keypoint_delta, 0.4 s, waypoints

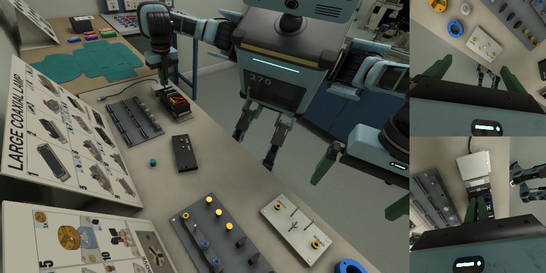R -138 409 714, 0 100 1, 82 0 58, 4. L 274 300 177, 0 100 0, -85 0 52, 110. Base. Camera 1349, 4 70 71, 100 -6 0

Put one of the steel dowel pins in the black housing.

R498514500504500503496500497 L501501499499498501499500501 B500500500
